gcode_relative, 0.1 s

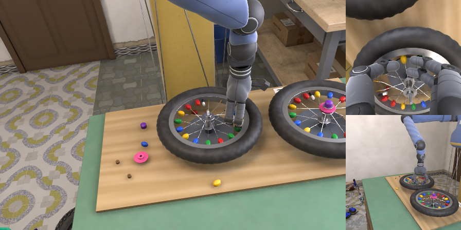R 670 -20 89, -3 -1 -100, 84 -54 -1, 18, tips 0 -20 159, 15 23 160, -15 18 160. Camera 1359 -313 789, -74 9 -67, 22 97 -11

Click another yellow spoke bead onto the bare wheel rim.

G91 G1 X0.0 Y-0.3 Z0.4 A-0.4 B-0.2 C0.0 S14.9
M100 (index) 0.0 -1.4 0.0
